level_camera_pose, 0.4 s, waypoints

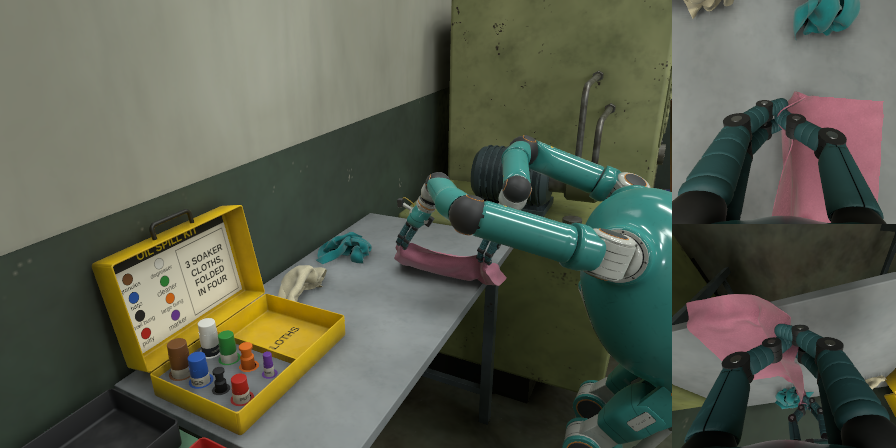R 396 681 1385, -27 95 17, -66 -6 -75, 0, tips 0 1 143, 12 -2 145, -12 5 147. L 174 677 1523, -41 88 25, 53 0 85, 0, tips 0 -2 142, 12 -4 148, -12 -4 148. Base. Camera 1643, -2 37 93, 100 6 0
R599670596473595517434494425000t500500500i500500500m500500500 L544669631459588525553500585000t500500500i500500500m500500500 B500500500

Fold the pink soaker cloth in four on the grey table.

R604669604474596510435490424000t500526481i500479487m500475484 L548667639459589519552506585000t500475481i500529482m500527483
